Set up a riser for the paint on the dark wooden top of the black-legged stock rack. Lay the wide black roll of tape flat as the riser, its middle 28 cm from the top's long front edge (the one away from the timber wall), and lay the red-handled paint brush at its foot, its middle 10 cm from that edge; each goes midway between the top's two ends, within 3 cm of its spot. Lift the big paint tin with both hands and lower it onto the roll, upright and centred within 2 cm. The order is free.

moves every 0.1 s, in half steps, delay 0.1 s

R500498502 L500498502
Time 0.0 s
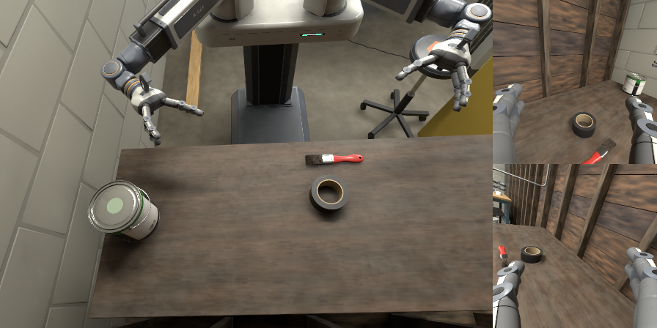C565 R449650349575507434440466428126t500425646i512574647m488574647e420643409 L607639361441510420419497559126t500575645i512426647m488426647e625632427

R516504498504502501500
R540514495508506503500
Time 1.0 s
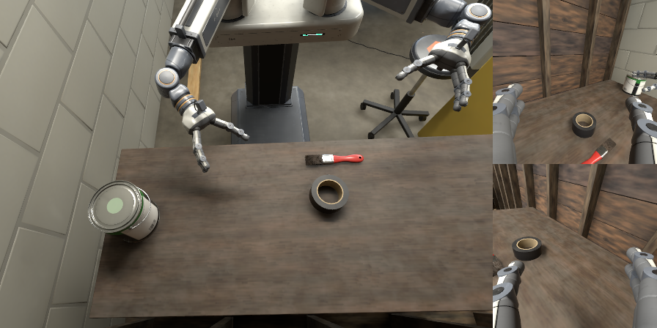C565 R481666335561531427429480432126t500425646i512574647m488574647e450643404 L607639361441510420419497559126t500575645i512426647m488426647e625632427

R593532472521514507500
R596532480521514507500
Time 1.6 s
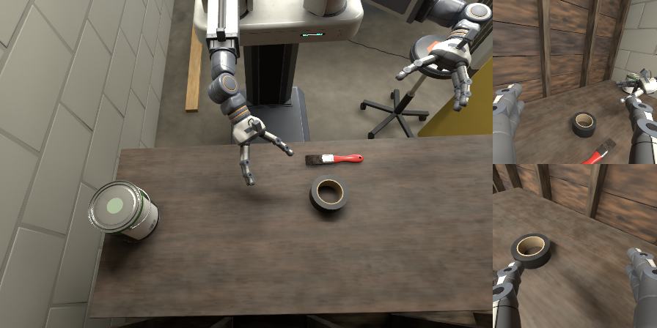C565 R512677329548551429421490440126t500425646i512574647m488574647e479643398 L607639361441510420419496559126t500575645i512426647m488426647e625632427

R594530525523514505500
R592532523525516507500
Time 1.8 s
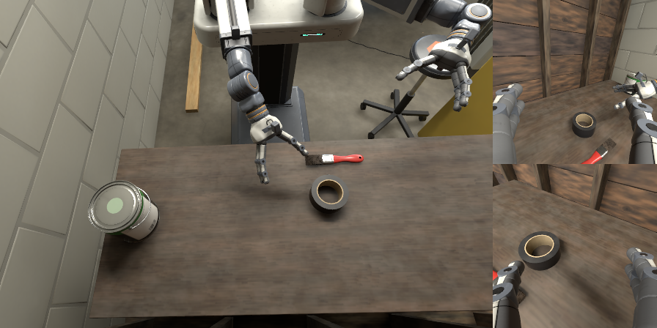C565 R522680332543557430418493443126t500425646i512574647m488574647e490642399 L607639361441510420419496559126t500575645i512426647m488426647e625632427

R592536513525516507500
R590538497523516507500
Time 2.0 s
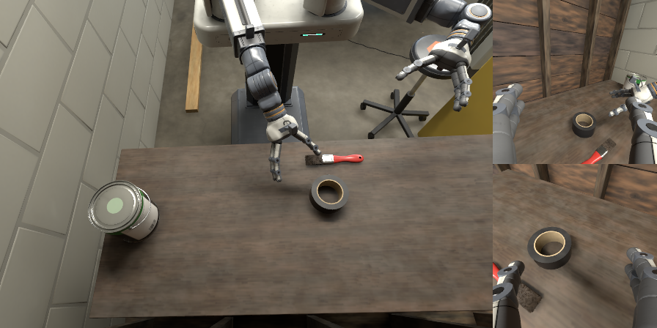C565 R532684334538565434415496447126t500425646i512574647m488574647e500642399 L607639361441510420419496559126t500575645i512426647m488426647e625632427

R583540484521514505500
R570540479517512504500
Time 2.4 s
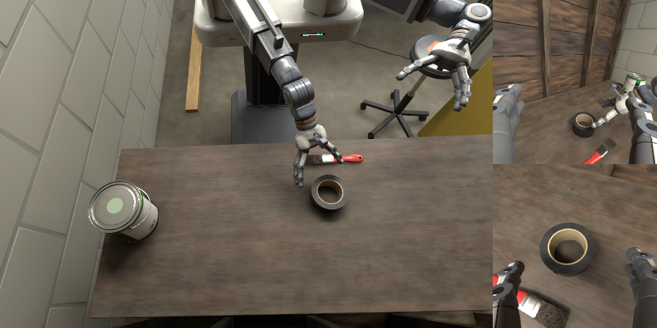C565 R549693331529575440411499455126t500425646i512574647m488574647e519644392 L607639361441510420419496559126t500575645i512426647m488426647e625632427

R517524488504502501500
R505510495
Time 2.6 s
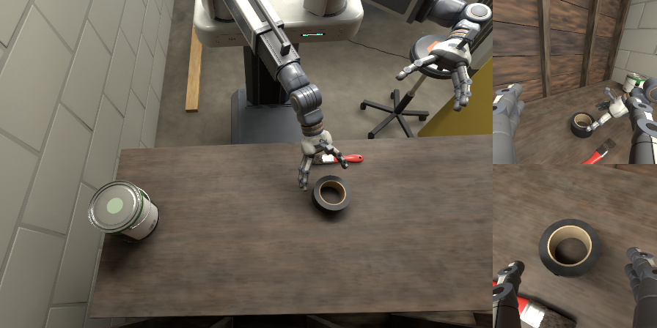C565 R552697329528576442410500456126t500425646i512574647m488574647e523647388 L607639361441510420419496559126t500575645i512426647m488426647e625632427

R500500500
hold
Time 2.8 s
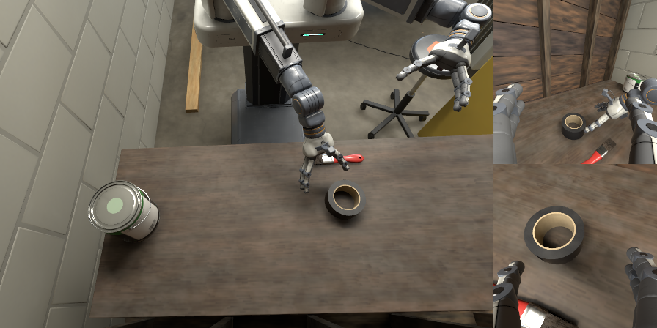C565 R553698329528577442410500457126t500425646i512574647m488574647e525648387 L607639361441510420419496559126t500575645i512426647m488426647e625632427

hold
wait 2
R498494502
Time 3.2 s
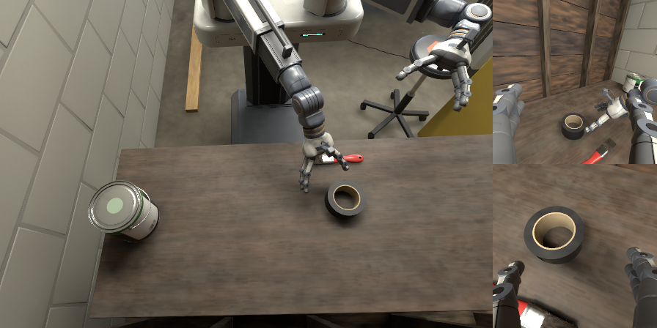C565 R553698329528577442410500456126t500425646i512574647m488574647e525648387 L607639361441510420419496559126t500575645i512426647m488426647e625632427

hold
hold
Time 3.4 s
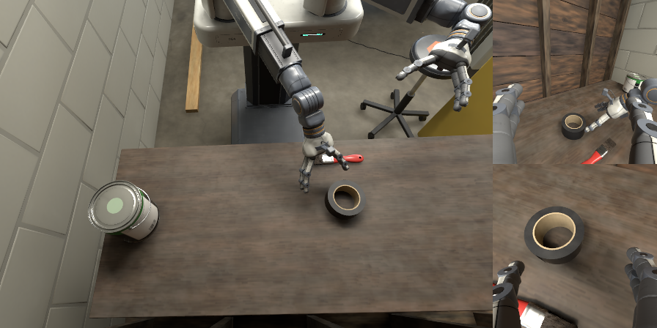C565 R553698329528577442410500456126t500425646i512574647m488574647e525647387 L607639361441510420419496559126t500575645i512426647m488426647e625632427

R502498500
R517500494
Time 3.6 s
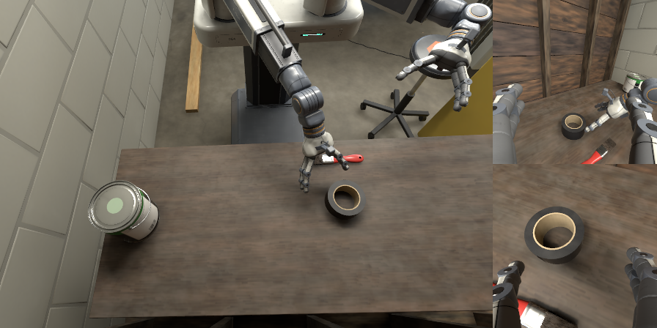C565 R553698329528577442410500456126t500425646i512574647m488574647e525647387 L607639361441510420419496559126t500575645i512426647m488426647e625632427

R536504485500496500500
R551510475500494500500
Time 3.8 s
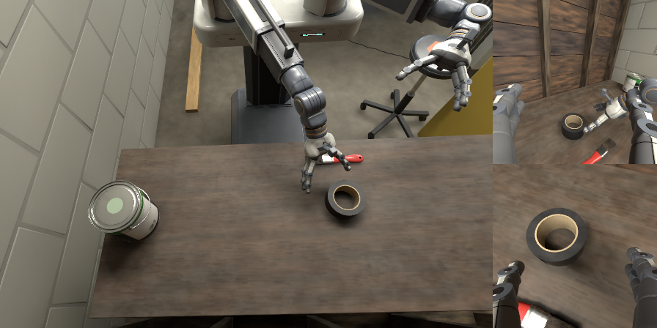C565 R555698328528577442410500456126t500425646i512574647m488574647e526647386 L607639361441510420419496559126t500575645i512426647m488426647e625632427

R557518471500494498500
R548530468
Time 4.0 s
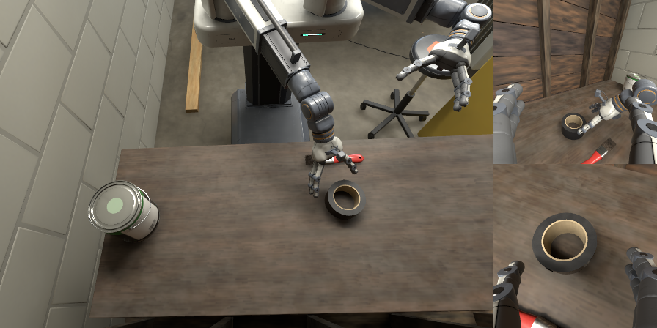C565 R561700325529577443411500454126t500425646i512574647m488574647e530649383 L607639361441510420419496559126t500575645i512426647m488426647e625632427

R532540468500496500500
R520540469
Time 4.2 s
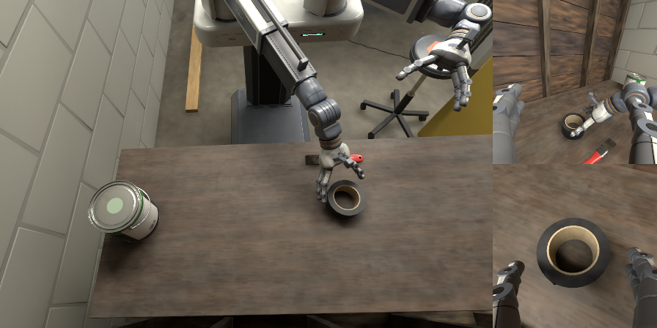C565 R566704321530577443412500453126t500425646i512574647m488574647e535651379 L607639361441510420419496559126t500575645i512426647m488426647e625632427

R515536474
R510530481
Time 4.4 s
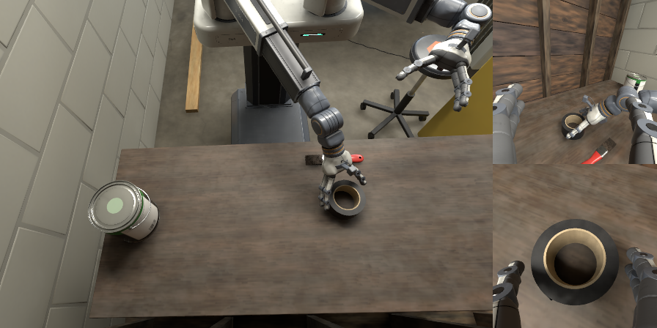C565 R568708318531577444412500452126t500425646i512574647m488574647e537655375 L607639361441510420419496559126t500575645i512426647m488426647e625632427

R506522487
R503510494
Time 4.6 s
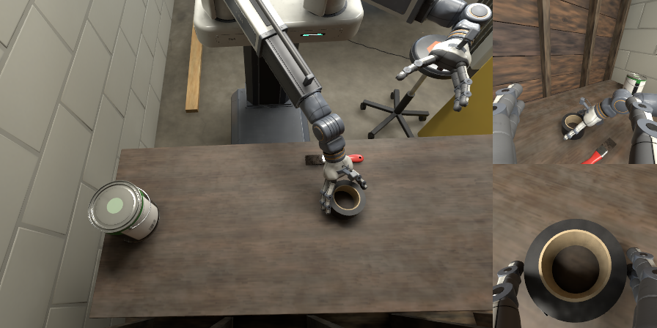C565 R569711316531577444412500452126t500425646i512574647m488574647e538659373 L607639361441510420419496559126t500575645i512426647m488426647e625632427

hold
hold
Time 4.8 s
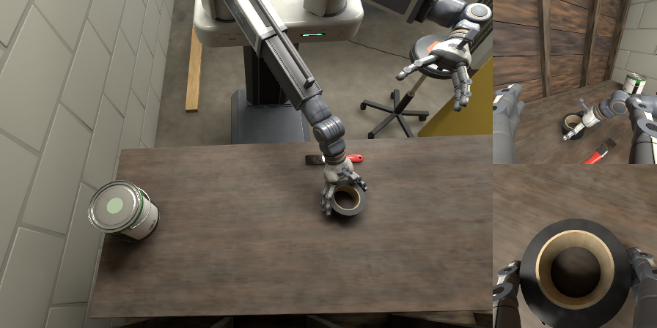C565 R570712315531577444412500452126t500425646i512574647m488574647e539660372 L607639361441510420419496559126t500575645i512426647m488426647e625632427

hold
Rt500508500i500492500m500492500
Rt500512500i500488500m500488500
Rt500511500i500489500m500489500
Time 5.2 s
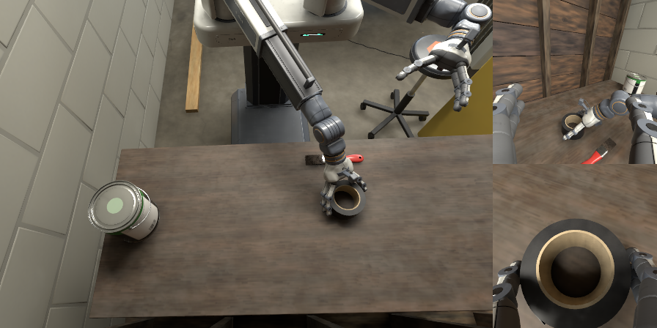C565 R570712315531577444412500452122t500430646i512569647m488569647e539660372 L607639361441510420419496559126t500575645i512426647m488426647e625632427

Rt500508499i500490499m500490499
Rt500505501i500498500m500497500
Rt500514504i500490503m500488503
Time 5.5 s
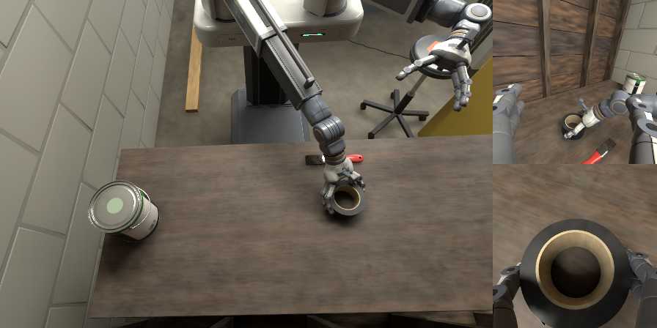C565 R570712315531577444412500452109t500436645i512561647m488563646e539660372 L607639361441510420419496559126t500575645i512426647m488426647e625632427

Rt500527504i500481503m500479503
Rt500531502i500476502m500474502
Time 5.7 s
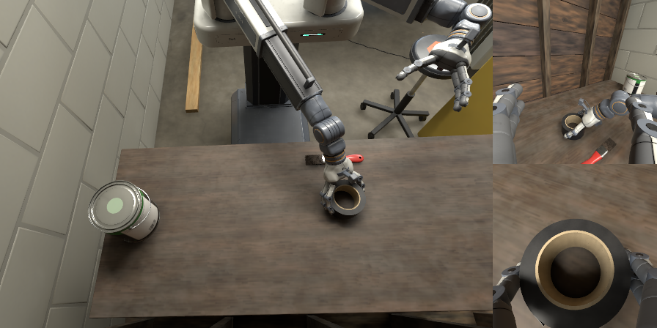C565 R570712315531577444412500452108t500436646i512561647m488563646e539660372 L607639361441510420419496559126t500575645i512426647m488426647e625632427

Rt500533501i500473501m500471501
Rt500534500
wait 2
R498482500
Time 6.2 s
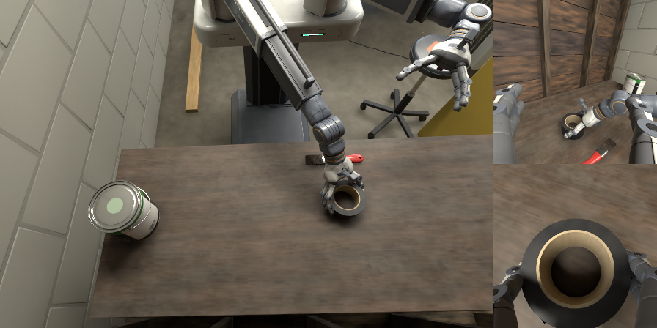C565 R570712315531577444412500452106t500438647i512560647m488562647e539660372 L607639361441510420419496559126t500575645i512426647m488426647e625632427

R494466499498502500500
R483450492498504500500
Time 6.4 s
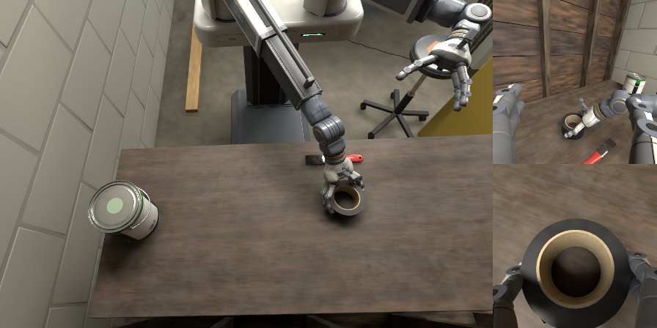C565 R570711315531577444412500452106t500437647i512560647m488562647e539659372 L607639361441510420419496559126t500575645i512426647m488426647e625632427

R468444486500506500500
R446456474500510500500
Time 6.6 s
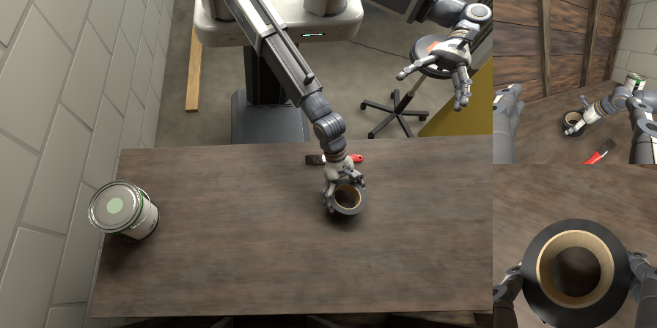C565 R568707315530576443412500453106t500437647i512560647m488562647e538656372 L607639361441510420419496559126t500575645i512426647m488426647e625632427

R431474466500512500500
R425492463500510500500
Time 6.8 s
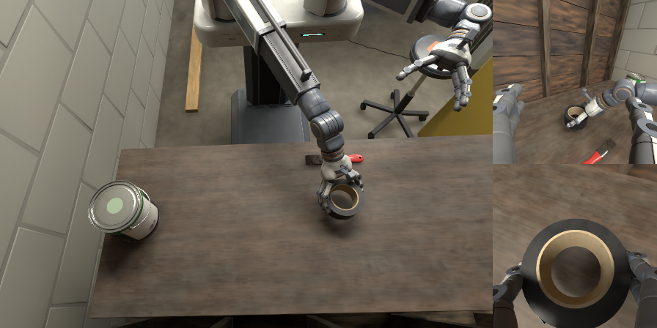C565 R563702312528577442410500456106t500437647i512560647m488562647e535651370 L607639361441510420419496559126t500575645i512426647m488426647e625632427

R429502464500510500500
R442516471498510500500
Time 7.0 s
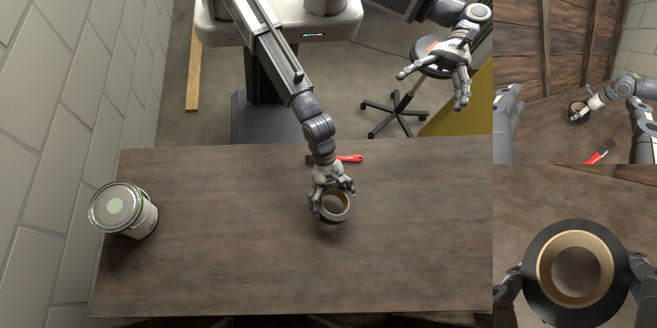C565 R555701308526577441408500460106t500437647i512560647m488562647e529651367 L607639361441510420419496559126t500575645i512426647m488426647e625632427

R455528479498508500500
R472536489500506500500
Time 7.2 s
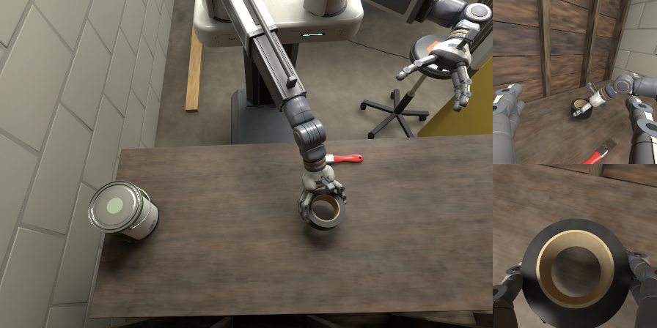C565 R549703304524576440407500463106t500437647i512560647m488562647e525652364 L607639361441510420419496559126t500575645i512426647m488426647e625632427

R485534494500504500500
R494528499
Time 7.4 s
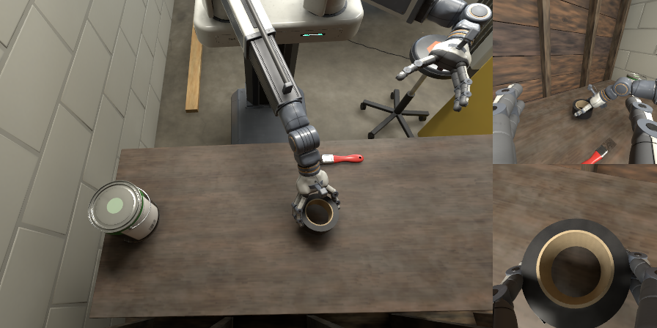C565 R545707303522576440406500465106t500437647i512560647m488562647e523656363 L607639361441510420419496559126t500575645i512426647m488426647e625632427

R498518502
R500508504
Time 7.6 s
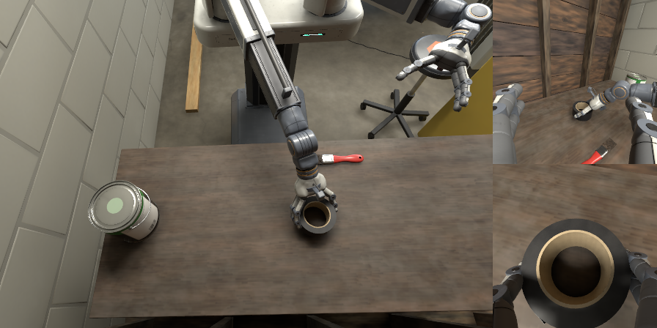C565 R545711302522576439406500466106t500437647i512560647m488562647e523659363 L607639361441510420419496559126t500575645i512426647m488426647e625632427

hold
hold
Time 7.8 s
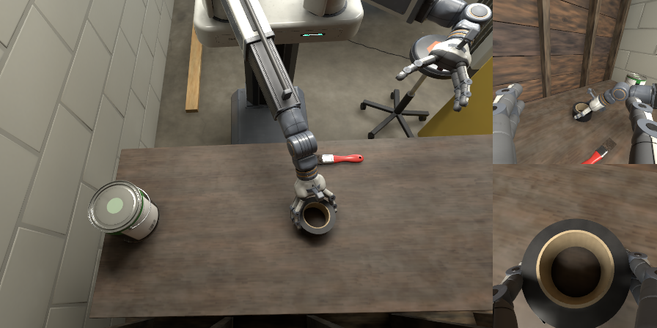C565 R545712302522576439406500466106t500437647i512560647m488562647e523660363 L607639361441510420419496559126t500575645i512426647m488426647e625632427

hold
R498500500t500527501i500481501m500477501
Rt500520501i500485502m500485502
Rt500497499i500508499m500505500
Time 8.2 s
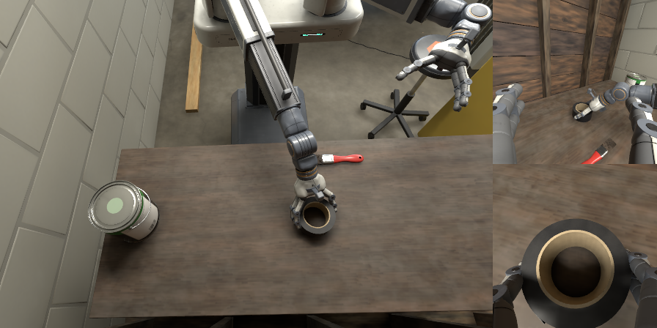C565 R545712302522576439406500466107t500437646i512560647m488562647e523660363 L607639361441510420419496559126t500575645i512426647m488426647e625632427

Rt500475490i500528491m500526492
R500498502t500464483i500533487m500533487
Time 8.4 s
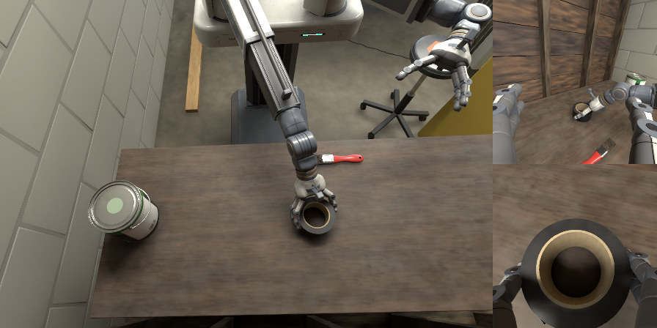C565 R545712302522576439406500466112t500435646i512564647m488565647e523660363 L607639361441510420419496559126t500575645i512426647m488426647e625632427

Rt500469483i500528486m500529485
Ri500518488m500519487
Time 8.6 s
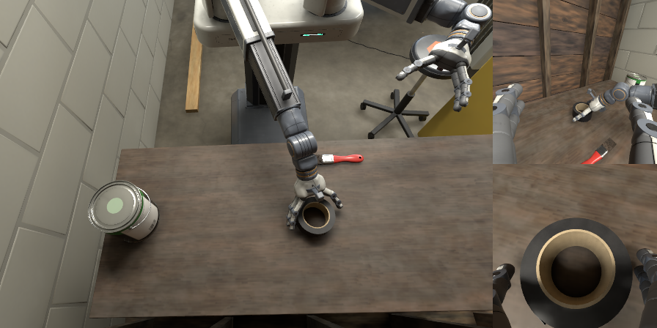C565 R545712302522576439406500466126t500410635i512588639m488589639e523660363 L607639361441510420419496559126t500575645i512426647m488426647e625632427

Rt500493494i500511492
Rt500496496
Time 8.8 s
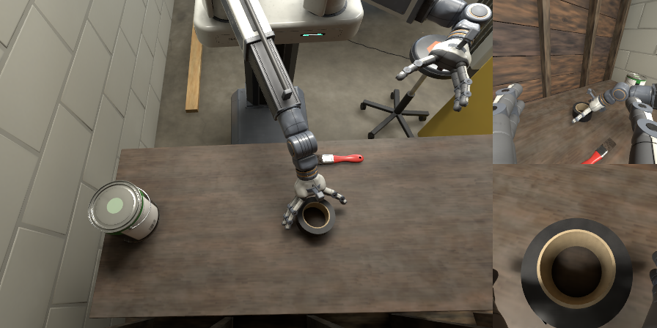C565 R545712302522576439406500466126t500401628i512598632m488599631e523660363 L607639361441510420419496559126t500575645i512426647m488426647e625632427

R496492502t500503503i500495503m500495503 L498500500t500496500i500504500m500504500
R490470515t500505504i500494504 L492510499501506494500t500488500i500512500m500512500
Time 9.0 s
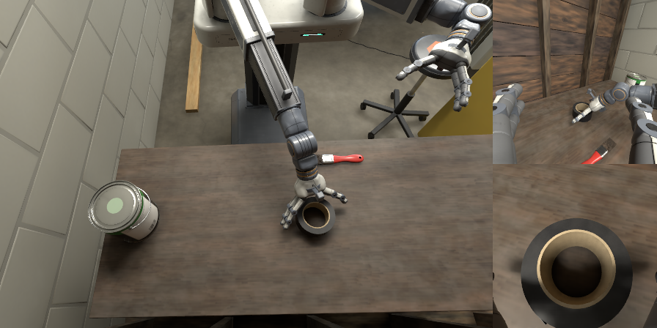C565 R545712302522576439406500466126t500399626i512601629m488601629e523660363 L607639361441510420419496559126t500575645i512426647m488426647e625632427

R479446529i500494503m500494503 L484522498501512490500t500488500i500512500m500512500
R459430539t500504503i500499501m500499501 L477528497502516488500t500490500i500511500m500511500
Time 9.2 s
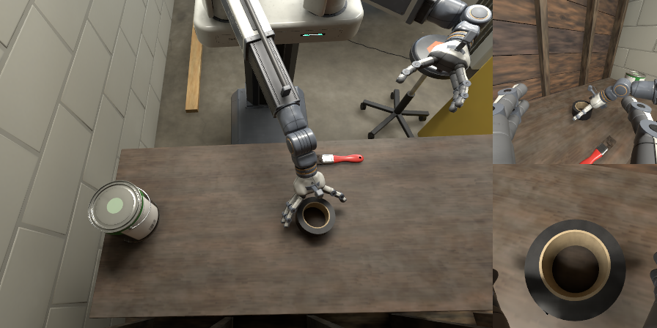C565 R544709304522576439406500466126t500402630i512596633m488596632e522658364 L606641360439512422421498561116t500567646i512434647m488434647e625632426

R437430542t500507505i500497503m500496503 L475532497502518486500t500493500i500511500m500511500
R418440540t500501501i500499500m500499500 L475534497502518484500t500495500i500511500m500511500
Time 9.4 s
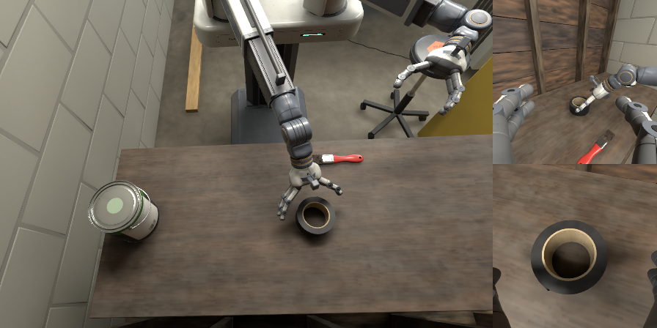C565 R539701308522576439406500466126t500404631i512595633m488595633e519652368 L604644360435515425425501566104t500561646i512441647m488441647e626633424

R410454537i500499500 L475536497502518484500t500495500i500511500m500511500
R403464532m500501499 L475534495504516483500t500494500i500511500m500511500
